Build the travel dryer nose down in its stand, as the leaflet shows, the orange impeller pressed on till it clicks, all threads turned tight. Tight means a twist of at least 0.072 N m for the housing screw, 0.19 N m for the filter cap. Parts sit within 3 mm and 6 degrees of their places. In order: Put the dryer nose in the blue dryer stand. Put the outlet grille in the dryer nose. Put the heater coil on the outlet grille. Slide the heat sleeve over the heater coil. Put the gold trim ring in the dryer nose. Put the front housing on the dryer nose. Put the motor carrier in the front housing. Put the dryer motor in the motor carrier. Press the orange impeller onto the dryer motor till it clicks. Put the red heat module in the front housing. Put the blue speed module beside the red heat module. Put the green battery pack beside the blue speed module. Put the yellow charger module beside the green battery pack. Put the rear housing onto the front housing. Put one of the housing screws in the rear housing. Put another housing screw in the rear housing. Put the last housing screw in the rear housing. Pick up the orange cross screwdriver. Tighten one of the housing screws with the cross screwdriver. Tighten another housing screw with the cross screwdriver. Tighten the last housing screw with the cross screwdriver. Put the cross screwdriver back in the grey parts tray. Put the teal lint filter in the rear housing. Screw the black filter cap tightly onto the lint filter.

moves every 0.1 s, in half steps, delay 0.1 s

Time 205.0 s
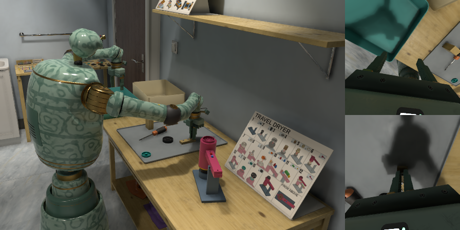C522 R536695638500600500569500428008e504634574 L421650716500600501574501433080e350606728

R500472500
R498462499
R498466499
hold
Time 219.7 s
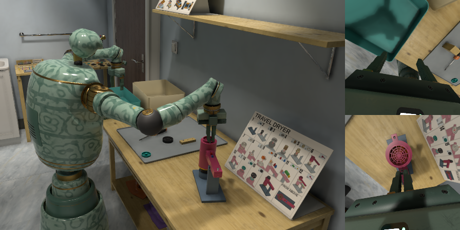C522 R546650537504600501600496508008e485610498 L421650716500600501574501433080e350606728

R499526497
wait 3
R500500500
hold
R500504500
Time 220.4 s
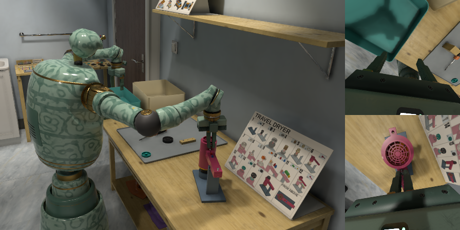C522 R546653537505600500599495509008e485611497 L421650716500600501574501433080e350606728

R500508500
R500512500
R500512500
R500510500
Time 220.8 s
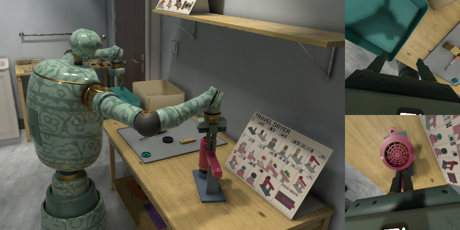C522 R547656537505600500599495509008e485611497 L421650716500600501574501433080e350606728

R500510500
R500510500
R498512499
R498510499
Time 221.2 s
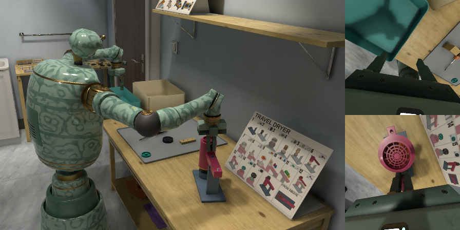C522 R547658537505600500599495509008e485611497 L421650716500600501574501433080e350606728

R498508499
R500504500500498500504
hold
hold
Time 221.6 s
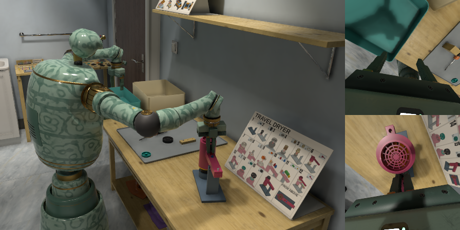C522 R547659537504600500599496510008e484611497 L421650716500600501574501433080e350606728

hold
R500500500
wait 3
R500500500499500497511
hold
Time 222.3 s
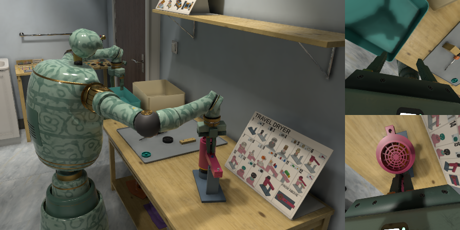C522 R547659537505600500599495510009e484611497 L421650716500600501574501433080e350606728

R498500499500500500500
hold
hold
R500486500
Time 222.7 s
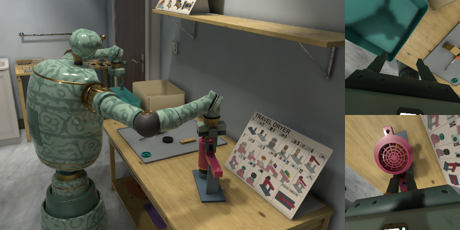C522 R547659537505600500599495510019e484611497 L421650716500600501574501433080e350606728

R500468500
R500452500
R497444501500502500500
R496442511500506500500
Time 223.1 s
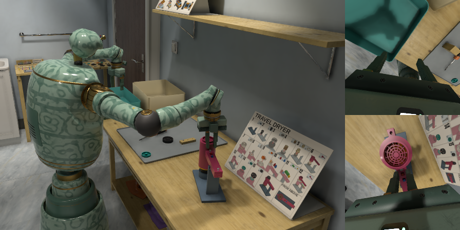C522 R547650537505600500599495509019e485610497 L421650716500600501574501433080e350606728

R492446526500514500500
R487464548499524502500
R482484565499532502500
R480502576499536502500
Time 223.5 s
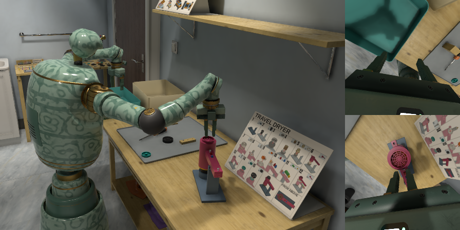C522 R545643544505600499600495497019e488610500 L421650716500600501574501433080e350606728

R479512578501538503500
R479518578502538501500
R477524577502538501500
R477528577502538501500
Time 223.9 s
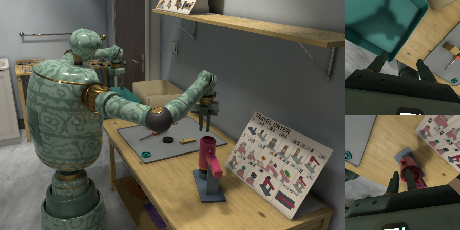C522 R540646562504600498594496467019e495612509 L421650716500600501574501433080e350606728

R478530575502538501500
R478532575502538501500
R478534575502538501500
R479538578502538501500
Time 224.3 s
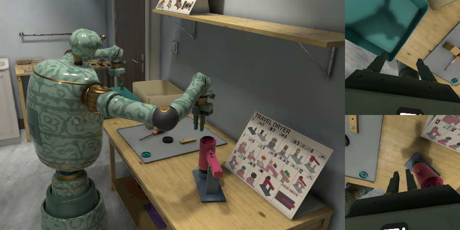C522 R536653578503600498582497442019e501614518 L421650716500600501574501433080e350606728

R479538578502536501500
R477540577502536501500
R478540575502538501500
R478542575502538501500
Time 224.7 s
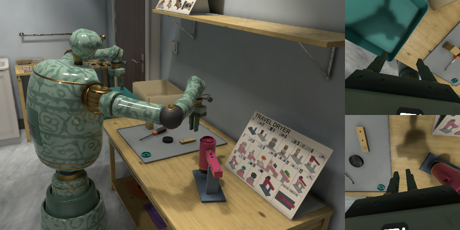C522 R531662594501600498563498423019e505617529 L421650716500600501574501433080e350606728

R479544578502538501500
R479546578502536501500
R478548575503536499500
R477550577503538499500
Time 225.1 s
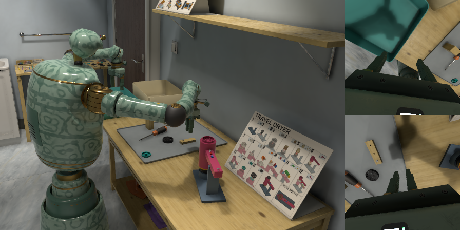C522 R528671609500600498543498410019e508620539 L421650716500600501574501433080e350606728

R478552575503538499500
R480556576503536499500
R480560572503534499500
R485554556503526499500
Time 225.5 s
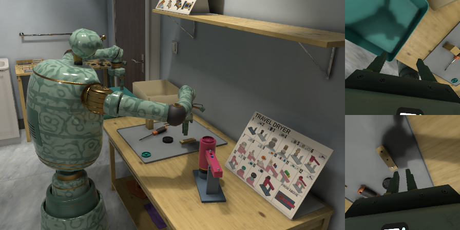C522 R523684627500600499514499401019e508626557 L421650716500600501574501433080e350606728

R489544535503518499500
R496524516
R498508503502502501500
hold
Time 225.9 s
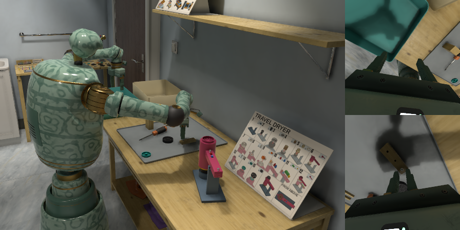C522 R522690631500600500506500400019e507630561 L421650716500600501574501433080e350606728

hold
R499510497
R499520497
R498522499
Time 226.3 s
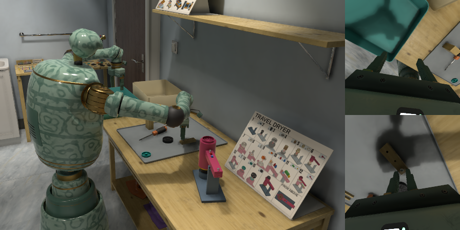C522 R522692631500600500507500400019e507631561 L421650716500600501574501433080e350606728

R500518500
R500510500
hold
hold
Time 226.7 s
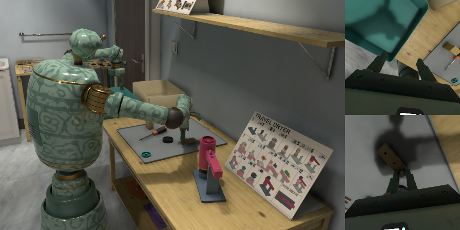C522 R522695631500600500506500400019e507632561 L421650716500600501574501433080e350606728

R498500499500500500488
hold
hold
hold
R500494500
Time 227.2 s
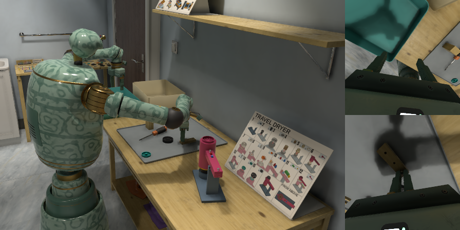C522 R522695631500600500506500400008e507632561 L421650716500600501574501433080e350606728

R500484500500500500497
R500470500500500500504
R499462497
R499468497
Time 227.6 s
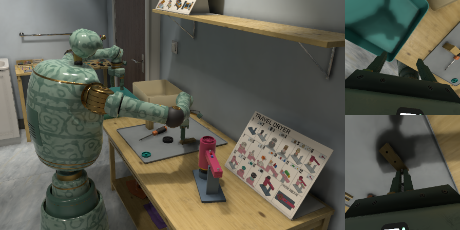C522 R522691631500600500506500400008e507630561 L421650716500600501574501433080e350606728

hold
R500496500
hold
hold
